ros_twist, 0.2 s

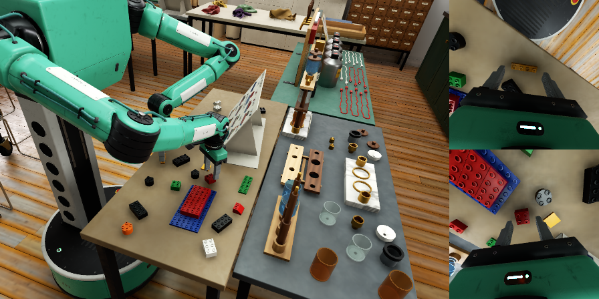R 512 81 761, 0 -1 -100, -85 53 0, 50. L 288 106 759, 0 0 -100, -45 90 0, 82. Base. Camera 824 -685 1475, -27 76 -59, 92 38 8

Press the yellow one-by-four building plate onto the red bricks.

right_twist: {linear: {x: -0.001, y: -0.024, z: -0.035}, angular: {x: 0.03, y: 0.01, z: -0.09}}
right_gripper: {position: 0.050}
left_twist: {linear: {x: -0.004, y: -0.003, z: -0.081}, angular: {x: 0.00, y: 0.01, z: 0.05}}
left_gripper: {position: 0.082}
cmd_vel: {linear: {x: 0.000, y: 0.000}, angular: {z: 0.00}}
